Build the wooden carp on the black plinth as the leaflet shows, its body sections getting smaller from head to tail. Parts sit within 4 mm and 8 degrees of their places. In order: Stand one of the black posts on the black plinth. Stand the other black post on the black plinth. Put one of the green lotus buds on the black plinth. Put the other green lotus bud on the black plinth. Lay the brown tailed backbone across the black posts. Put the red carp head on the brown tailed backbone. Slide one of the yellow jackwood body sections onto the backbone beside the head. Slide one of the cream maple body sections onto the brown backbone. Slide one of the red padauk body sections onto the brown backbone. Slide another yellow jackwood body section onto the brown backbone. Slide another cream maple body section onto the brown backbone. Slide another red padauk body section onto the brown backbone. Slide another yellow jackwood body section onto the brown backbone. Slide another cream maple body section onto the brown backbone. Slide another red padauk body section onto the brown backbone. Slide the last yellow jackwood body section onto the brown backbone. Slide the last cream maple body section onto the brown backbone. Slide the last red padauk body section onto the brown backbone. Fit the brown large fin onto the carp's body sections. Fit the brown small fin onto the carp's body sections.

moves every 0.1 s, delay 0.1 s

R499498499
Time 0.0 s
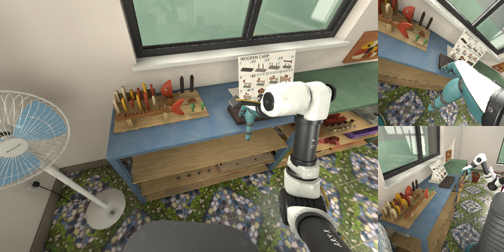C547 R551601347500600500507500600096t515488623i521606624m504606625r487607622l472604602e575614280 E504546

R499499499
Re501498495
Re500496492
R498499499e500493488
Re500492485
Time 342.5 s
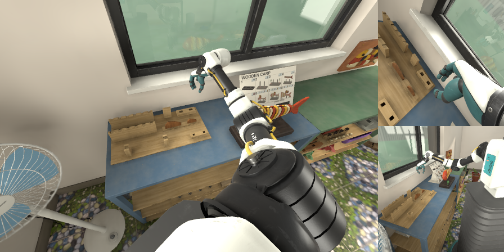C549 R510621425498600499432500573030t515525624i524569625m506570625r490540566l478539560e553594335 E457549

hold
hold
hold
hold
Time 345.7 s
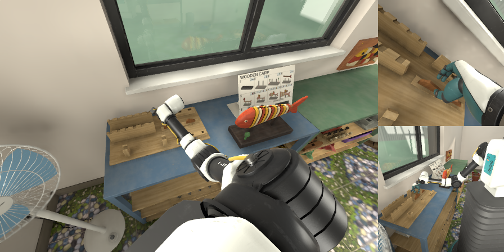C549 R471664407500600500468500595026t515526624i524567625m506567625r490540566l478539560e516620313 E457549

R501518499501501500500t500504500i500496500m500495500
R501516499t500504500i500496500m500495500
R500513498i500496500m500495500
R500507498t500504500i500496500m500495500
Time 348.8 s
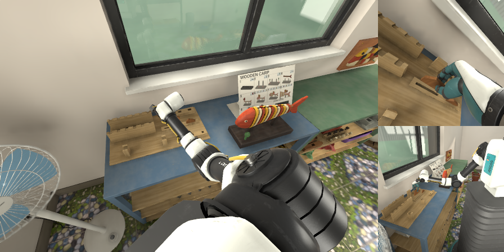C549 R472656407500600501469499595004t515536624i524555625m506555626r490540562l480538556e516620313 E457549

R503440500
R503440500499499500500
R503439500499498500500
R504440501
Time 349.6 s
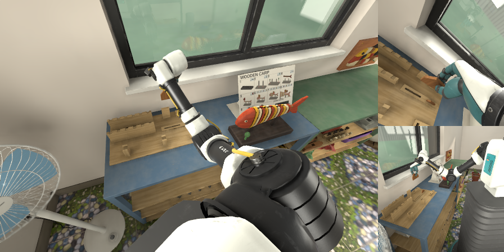C549 R476612409501600501464500593004t515536624i524555625m506555626r490540562l480538556e516608326 E457549

R539474515499485500500
R537487514499487500500
R528494510500490500500
R514497504500494501500
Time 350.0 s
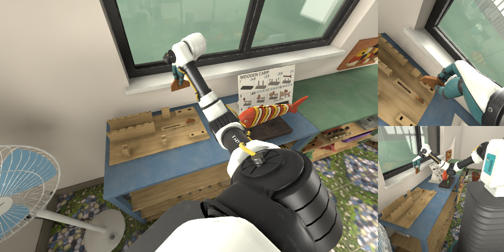C549 R489604414501600500449500586004t515536624i524555625m506555626r490540562l480538556e530600335 E457549

R505498500
hold
hold
hold
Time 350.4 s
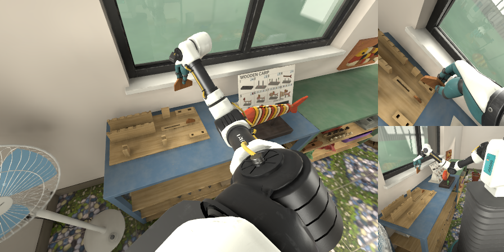C549 R491604415500600500445500584004t515536624i524555625m506555626r490540562l480538556e536598335 E457549

B498499497
B494495489
B487489477
B480484465
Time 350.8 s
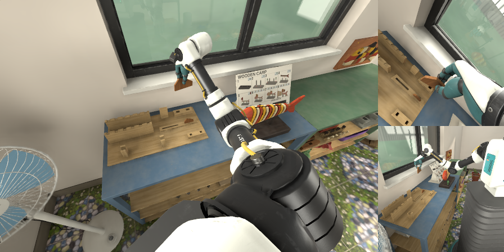C549 R492604415500600500445500584004t515536624i524555625m506555626r490540562l480538556e536598336 E457549

B474480455
B469477448
B467475444
B467474443
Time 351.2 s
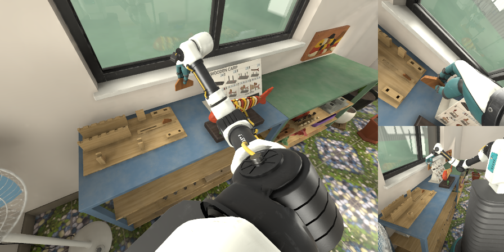C549 R492604415500600500446500584004t515536624i524555625m506555626r490540562l480538556e533598336 E457549

B468475445
B470478450
B475481457
R498497498 B482486467
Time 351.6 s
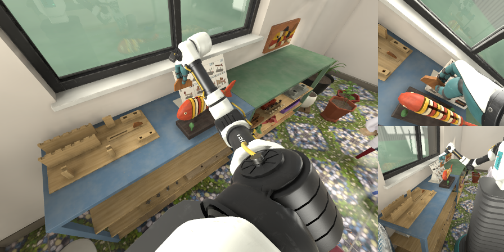C549 R491604415500600500445500584004t515536624i524555625m506555626r490540562l480538556e531598336 E457549

B488491479
B495496491
R495499500500500499500
R497500501
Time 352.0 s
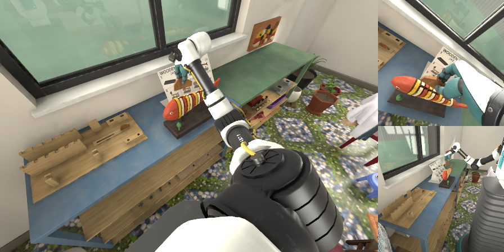C549 R490603415499600500445500584004t515536624i524555625m506555626r490540562l480538556e534598336 E457549

hold
hold
hold
hold
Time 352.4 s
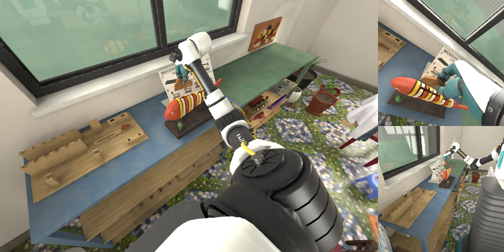C549 R491604415500600500446500584004t515536624i524555625m506555626r490540562l480538556e536598335 E457549

hold
hold
R502505501500497499500
R507513504501493500500
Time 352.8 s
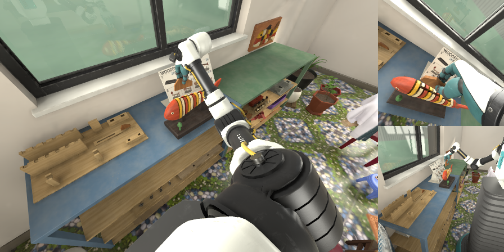C549 R491604415500600500445500584004t515536624i524555625m506555626r490540562l480538556e535598335 E457549

R512522506502492503500
R514524505503492508500
R514521503504495513500
R511516500505499516500
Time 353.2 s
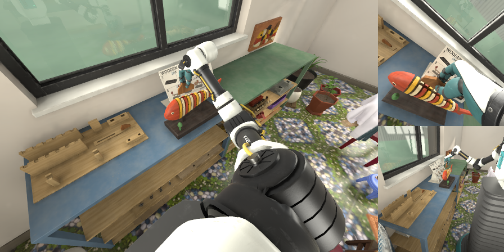C549 R495612418495600502437495578004t515536624i524555625m506555626r490540562l480538556e544598334 E457549

R508511498505501516500
R506508498504501514500
R503503498502501510500
R501501499
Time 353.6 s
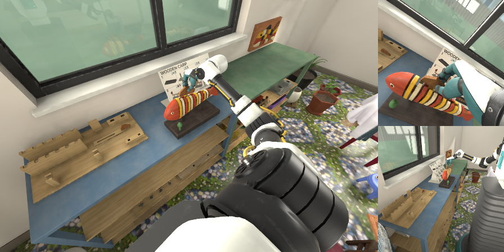C549 R497617419476597507440479577004t515536624i524555625m506555626r490540562l480538556e561596329 E457549

R500499499500500502500
hold
hold
hold
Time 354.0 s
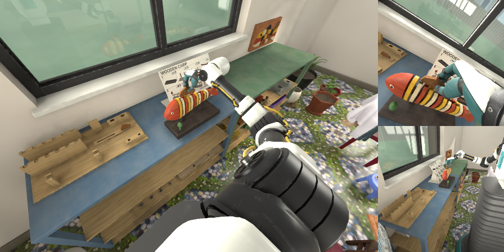C549 R498617419473596508441477577004t515536624i524555625m506555626r490540562l480538556e564594328 E457549

hold
R499501498
R500503498
R500504498
R500503499501500500500
R500501498
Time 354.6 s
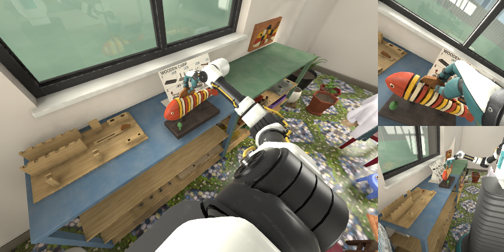C549 R498619418473596508441477577004t515536624i524555625m506555626r490540562l480538556e565595328 E457549

R501500496
R502500495
R502501496499500499500
R499501500495499496500
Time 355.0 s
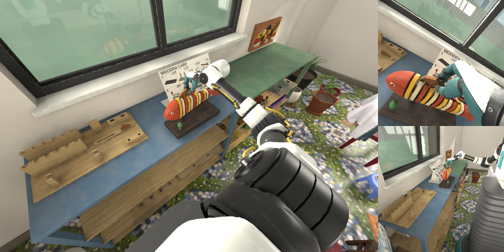C549 R498619418473596508441477577004t515536624i524555625m506555626r490540562l480538556e566594327 E457549

R496501505491498492500
R492501508488497488500
R490502506488497486500
R490503501494498487500
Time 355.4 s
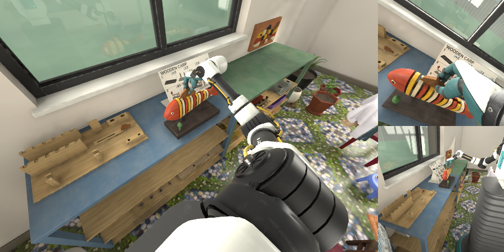C549 R498621419481598499438489578004t515536624i524555625m506555626r490540562l480538556e555597331 E457549

R492503497501499488500
R495504494507500489500
R496503494508500491500
R497502495505500494500
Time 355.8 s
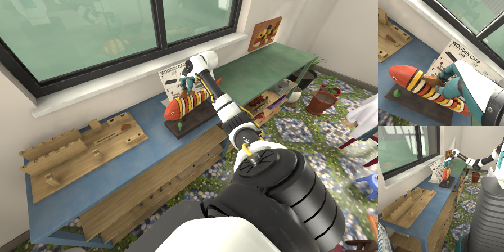C549 R496623419497600496436501577004t515536624i524555625m506555626r490540562l480538556e543600333 E457549

R498500498503500497500
hold
hold
hold
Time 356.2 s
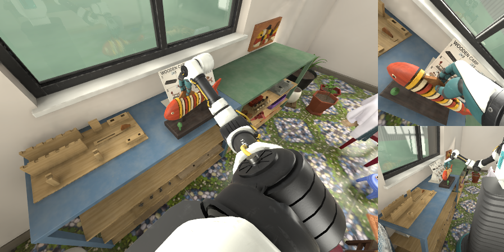C549 R495624419503600501436501577004t515536624i524555625m506555626r490540562l480538556e541602332 E457549

R500498498t501507498i499497499m500496498l500499501
R500497498t500503499i500499499m500499499l500499500
Rt500499500i500501500m500501500l500501500
R500495499t500497500i500503500m500503500l500501500
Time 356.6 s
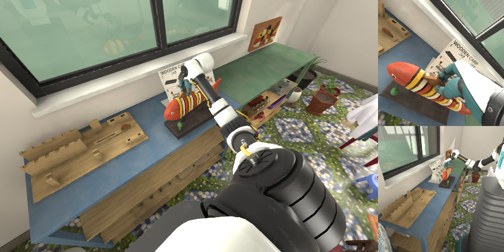C549 R495624419503600501436501577004t515536624i524556625m507555626r490540562l480537557e541602332 E457549

R500486498t500495500i500505500m500505500
R500476498t500487500i500513500m500514500r500500502l500500501
R499467498t500491500i500511500m500512500l500500502
R499464499m500507500r500500502
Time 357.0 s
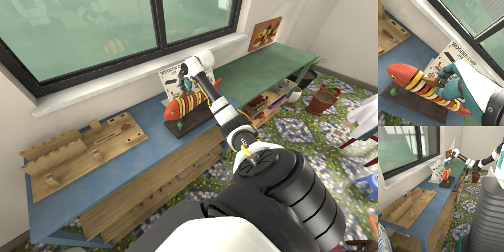C549 R495620418503600501436501577018t515529624i524562625m507562626r490540563l479538557e541601332 E457549

R499466499r500500502
R500474498l500501501
R500485498
R501492498
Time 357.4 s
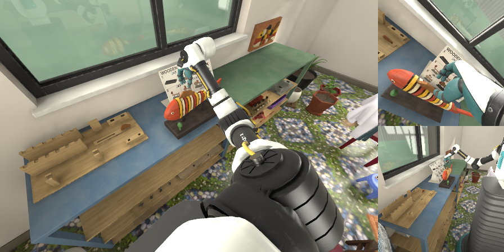C549 R495608419503600501436501577030t515524624i524569625m507569626r490540565l479538559e539597336 E457549

hold
hold
hold
B503501504
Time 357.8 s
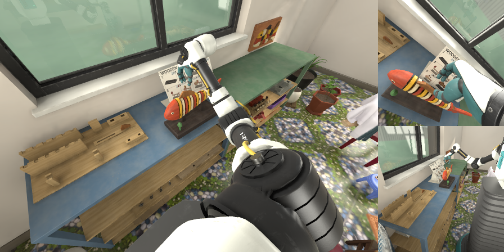C549 R495607418503600501436501577030t515524624i524569625m507569626r490540566l479539559e539596336 E457549

B510505517
B521511535
R494500501 B530516550
B536519559
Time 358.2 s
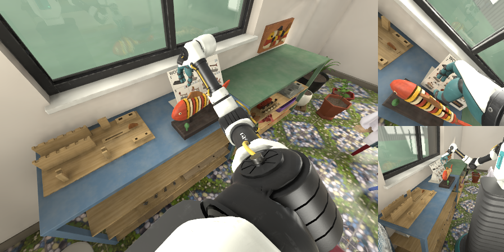C549 R494606419502600501436500577030t515524624i524569625m507569626r490540566l479539559e539596336 E457549

B538520562
B535518557
B527514545
B516509528
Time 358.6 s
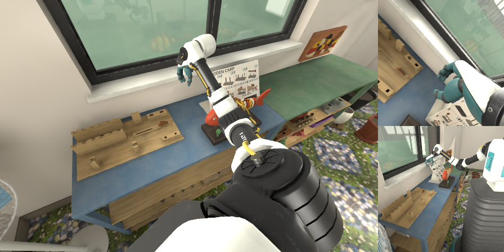C550 R495607418503600501436502577030t515524624i524569625m507569626r490540566l479539559e544596333 E457549

hold
hold
hold
hold
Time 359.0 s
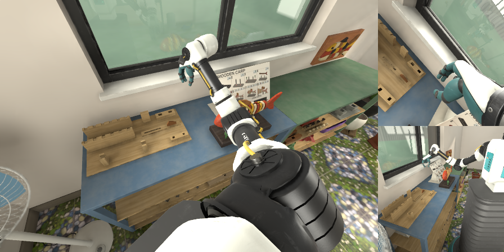C549 R497606418503600501436501577030t515524624i524569625m507569626r490540566l479539559e541596336 E457549

hold
hold
hold
hold
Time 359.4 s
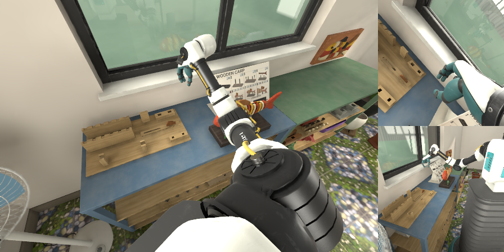C549 R495607418503600501436501577030t515524624i524569625m507569626r490540566l479539559e539596336 E457549

hold
hold
hold
R487498495500504500500
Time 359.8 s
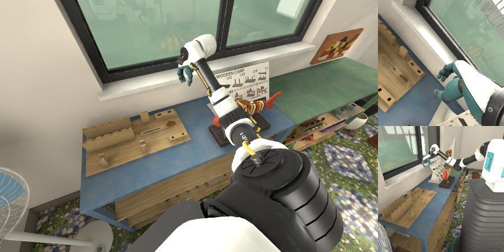C549 R495607419503600501436501577030t515524624i524569625m507569626r490540566l479539559e539596336 E457549

R474499491500508501500
R459502487500512501500
R453508485500514501500
R454522486500514501500
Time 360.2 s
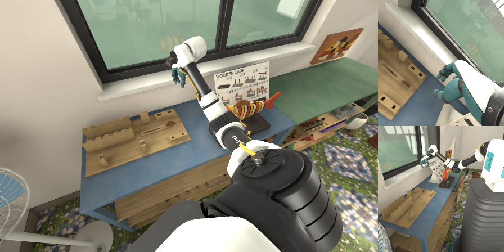C549 R485608416502600501445500583030t515524624i524569625m507569626r490540566l479539559e530599335 E457549

R463536488500512501500
R478549492500508501500
R489555495
R496558497500502500500
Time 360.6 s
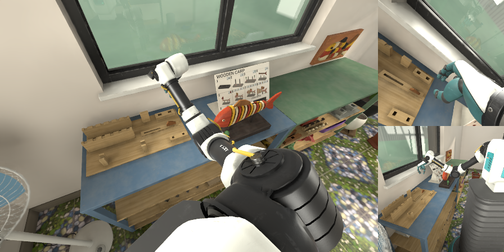C549 R473622412500600500457500590030t515524624i524569625m507569626r490540566l479539559e517607328 E457549

R496558497
R496557497
R495557497501501500500
R496555497
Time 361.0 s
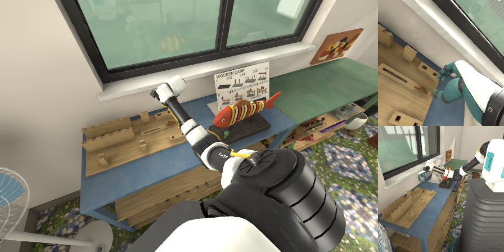C549 R471645412500600500458501591030t515524624i524569625m507569626r490540566l479539559e516614321 E457549

R496552497
R498541497500501500500
R498529497
R499515498
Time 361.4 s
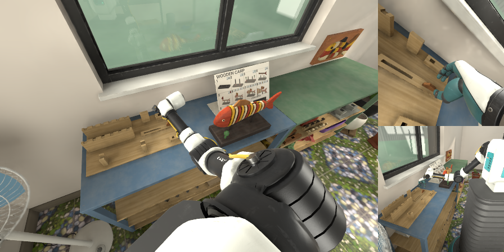C549 R470664411500600499459501591030t515524624i524569625m507569626r490540566l479539559e514617317 E457549

hold
R500499499
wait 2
R500507499501501501500t500505500i500496500m500494500
R500515499
